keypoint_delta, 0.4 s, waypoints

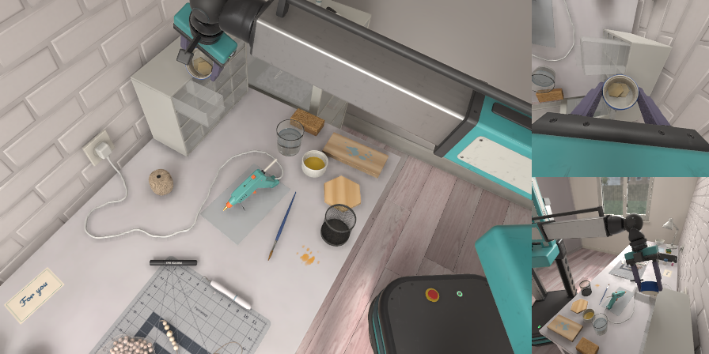R -151 606 722, -22 87 43, -78 -43 46, 73. Camera 906, 1 84 55, 100 -1 0

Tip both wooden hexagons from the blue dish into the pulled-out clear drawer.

R492524463508464574518462542
